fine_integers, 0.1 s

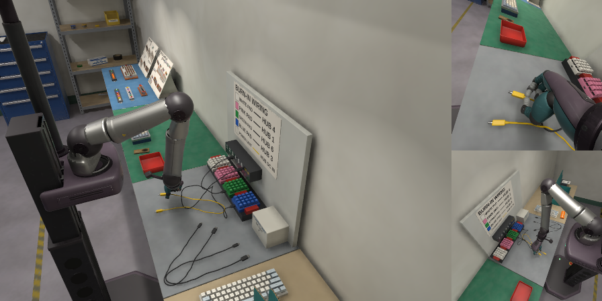R 332 108 847, -21 11 -97, 46 89 0, 0, tips 17 38 106, 19 52 108, 6 45 62, -10 43 55, -22 43 50. Base. Camera 150 -1076 1838, 31 78 -54, 92 -38 -2
33187,10800,84666,-6863,-28207,-862,0,1714,3782,10620,1908,5167,10803,636,4518,6162,-1030,4340,5519,-2220,4264,5020,0,0,0

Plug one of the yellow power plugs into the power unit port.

34010,9214,88504,-8795,-27705,-1086,58,1925,4780,10114,2121,4336,10252,633,4521,6154,-1066,4291,5555,-2179,4265,5017,4,0,0
